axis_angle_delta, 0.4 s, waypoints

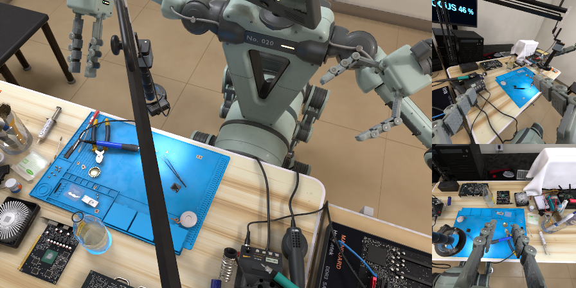R 435 -345 294, 68 3 -74, -14 -98 -17, 36. L 384 192 313, 67 -67 -34, -53 -74 41, 116. Camera 858 114 821, -52 -19 -83, -35 94 0

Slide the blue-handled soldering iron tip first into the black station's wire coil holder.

right position: 0.1 -0.9 -7.8; rotation: 0.69 0.55 -0.47 28.4
